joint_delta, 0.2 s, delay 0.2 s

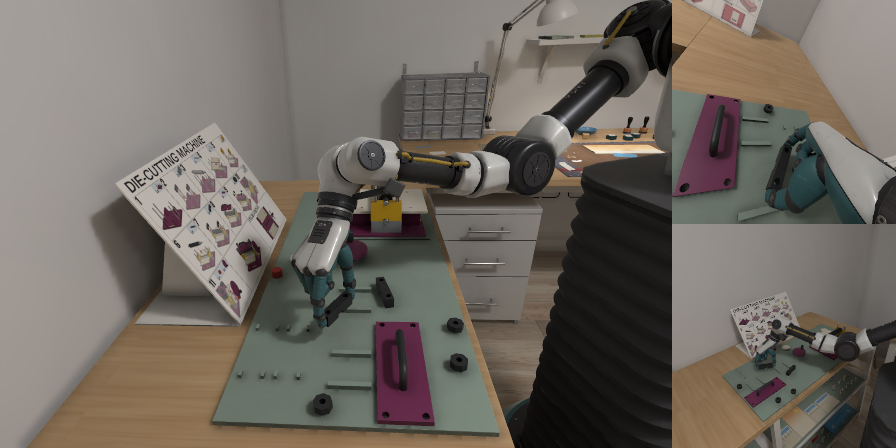R joints 51 -8 56 22 -79 -31, 650 -60 59, -11 13 -98, 77 64 0, 41, tips 15 9 124, 16 87 126, 7 43 67, -9 40 59, -21 40 53. Torso joints 347. Base. Camera 772 442 455, -22 -87 -44, -96 27 -4

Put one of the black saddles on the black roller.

R384551783480380650486t502529496i502470496m500501496r499502497l500501499 B500500500
